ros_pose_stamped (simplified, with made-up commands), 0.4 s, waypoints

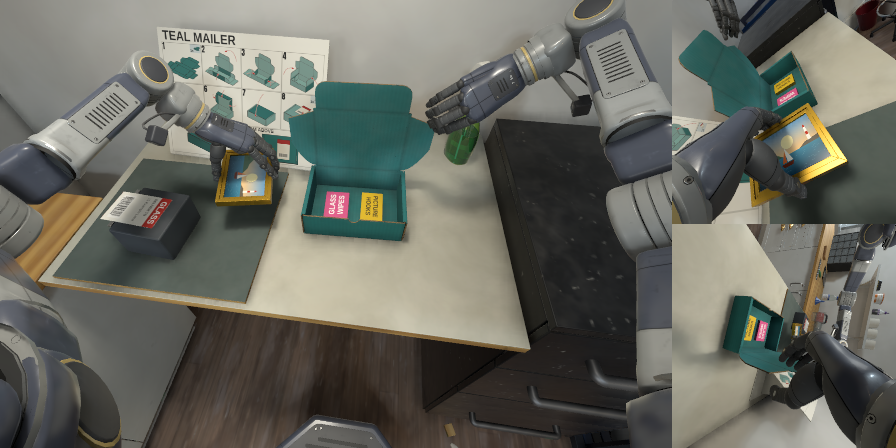R 670 -125 1118, 51 49 -70, -78 61 -14, 40, tips 15 20 124, 21 75 125, 4 75 125, -13 75 122, -27 76 109. L 575 272 1004, 0 -2 -100, -21 98 -2, 96, tips 15 12 123, 21 -110 123, 4 -109 124, -12 -109 121, -28 -102 103. Base. Head 8 52. Camera 110 11 1474, 61 9 -79, 14 -99 0
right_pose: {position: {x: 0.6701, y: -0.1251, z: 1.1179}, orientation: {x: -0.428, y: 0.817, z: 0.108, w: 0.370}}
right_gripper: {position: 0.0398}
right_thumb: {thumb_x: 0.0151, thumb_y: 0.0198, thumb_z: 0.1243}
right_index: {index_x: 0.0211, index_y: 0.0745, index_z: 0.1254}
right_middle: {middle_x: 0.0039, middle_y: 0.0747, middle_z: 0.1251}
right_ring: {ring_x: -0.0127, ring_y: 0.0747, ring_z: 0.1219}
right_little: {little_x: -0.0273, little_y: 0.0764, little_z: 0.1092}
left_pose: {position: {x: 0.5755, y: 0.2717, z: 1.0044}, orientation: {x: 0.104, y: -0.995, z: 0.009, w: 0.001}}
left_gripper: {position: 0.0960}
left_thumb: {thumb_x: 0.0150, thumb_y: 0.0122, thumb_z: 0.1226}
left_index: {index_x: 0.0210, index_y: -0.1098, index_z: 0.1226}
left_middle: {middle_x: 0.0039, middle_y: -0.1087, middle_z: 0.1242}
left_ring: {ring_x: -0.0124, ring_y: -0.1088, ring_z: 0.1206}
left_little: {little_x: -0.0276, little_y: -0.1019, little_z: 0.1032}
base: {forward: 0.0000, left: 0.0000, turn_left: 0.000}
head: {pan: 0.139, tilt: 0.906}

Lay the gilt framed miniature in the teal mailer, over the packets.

right_pose: {position: {x: 0.6704, y: -0.1250, z: 1.1179}, orientation: {x: -0.429, y: 0.817, z: 0.107, w: 0.370}}
right_gripper: {position: 0.0403}
right_thumb: {thumb_x: 0.0152, thumb_y: 0.0196, thumb_z: 0.1243}
right_middle: {middle_x: 0.0040, middle_y: 0.0753, middle_z: 0.1257}
right_ring: {ring_x: -0.0127, ring_y: 0.0748, ring_z: 0.1218}
right_little: {little_x: -0.0274, little_y: 0.0766, little_z: 0.1092}
left_pose: {position: {x: 0.5672, y: 0.2244, z: 1.0074}, orientation: {x: 0.343, y: -0.939, z: 0.007, w: -0.002}}
left_gripper: {position: 0.0913}
left_thumb: {thumb_x: 0.0120, thumb_y: -0.0138, thumb_z: 0.1256}
left_index: {index_x: 0.0210, index_y: -0.0898, index_z: 0.1276}
left_middle: {middle_x: 0.0044, middle_y: -0.0986, middle_z: 0.1261}
left_ring: {ring_x: -0.0121, ring_y: -0.1025, ring_z: 0.1223}
left_little: {little_x: -0.0275, little_y: -0.1020, little_z: 0.1031}
base: {forward: 0.0002, left: 0.0000, turn_left: 0.000}
head: {pan: 0.137, tilt: 0.906}
